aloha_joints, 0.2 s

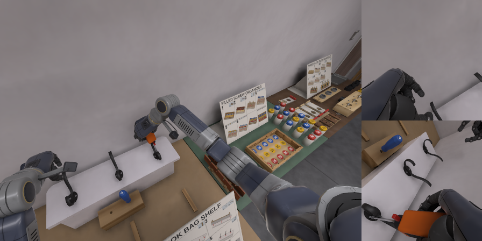R joints 2 52 -42 64 52 -75 -80, 587 42 1153, 46 -3 -89, -26 95 -17, 35, tips 2 21 123, 22 70 125, 5 72 125, -12 64 121, -27 67 109. L joints 85 15 -68 128 7 -81 11, 439 340 1215, 24 9 -97, -91 -33 -25, 18, tips 15 -23 125, 15 -70 125, 6 -43 74, -10 -40 66, -21 -40 59. Torso joints 845. Base. Camera 114 -15 1708, 69 -14 -71, -20 -98 0
[1.488, 0.266, -1.179, 2.226, 0.124, -1.417, 0.190, 0.19, 0.015, -0.023, 0.125, 0.015, -0.070, 0.125, 0.006, -0.043, 0.074, -0.010, -0.040, 0.066, -0.021, -0.040, 0.059, 0.042, 0.911, -0.736, 1.120, 0.913, -1.302, -1.398, 0.37, 0.002, 0.021, 0.123, 0.022, 0.070, 0.125, 0.005, 0.072, 0.125, -0.012, 0.064, 0.121, -0.027, 0.067, 0.109, 0.845, 0.000, 0.000, 0.000]

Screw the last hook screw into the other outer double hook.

[1.487, 0.266, -1.180, 2.226, 0.123, -1.417, 0.191, 0.20, 0.015, -0.023, 0.124, 0.015, -0.070, 0.126, 0.006, -0.043, 0.074, -0.010, -0.040, 0.066, -0.021, -0.040, 0.059, 0.044, 0.905, -0.737, 1.120, 0.911, -1.298, -1.401, 0.21, 0.013, 0.058, 0.112, 0.020, 0.047, 0.117, 0.005, 0.058, 0.120, -0.012, 0.064, 0.121, -0.027, 0.067, 0.109, 0.845, 0.000, 0.000, 0.000]
